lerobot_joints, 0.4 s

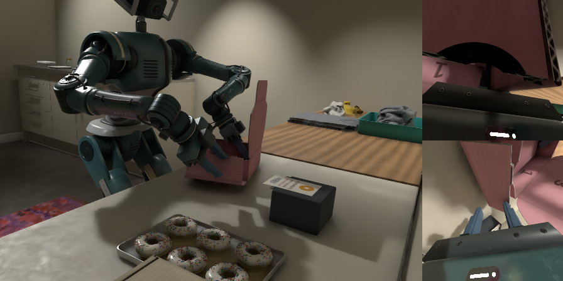R joints 58 55 -53 64 113 -68 -10, 592 -349 887, 36 64 -68, -20 76 61, 45. L joints 80 5 -104 88 41 -82 109, 529 -27 825, 63 10 -77, -25 97 -7, 9. Torso joints 346. Base. Camera 982 -1088 1157, -48 84 -24, 86 50 5
{"right_j1.pos": 57.9, "right_j2.pos": 55.4, "right_j3.pos": -53.0, "right_j4.pos": 63.5, "right_j5.pos": 112.8, "right_j6.pos": -67.6, "right_j7.pos": -10.5, "right_grip.pos": 41, "left_j1.pos": 80.4, "left_j2.pos": 5.2, "left_j3.pos": -103.7, "left_j4.pos": 88.2, "left_j5.pos": 40.8, "left_j6.pos": -81.8, "left_j7.pos": 109.4, "left_grip.pos": 8, "t1.pos": 345.6, "forward.pos": 0.0, "left.pos": 0.0, "turn_left.pos": 0.0}

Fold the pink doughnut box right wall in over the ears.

{"right_j1.pos": 56.9, "right_j2.pos": 54.5, "right_j3.pos": -52.6, "right_j4.pos": 62.0, "right_j5.pos": 113.6, "right_j6.pos": -67.7, "right_j7.pos": -11.5, "right_grip.pos": 43, "left_j1.pos": 80.0, "left_j2.pos": 4.8, "left_j3.pos": -104.8, "left_j4.pos": 88.4, "left_j5.pos": 38.1, "left_j6.pos": -81.6, "left_j7.pos": 111.4, "left_grip.pos": 6, "t1.pos": 345.1, "forward.pos": 0.0, "left.pos": 0.0, "turn_left.pos": 0.0}
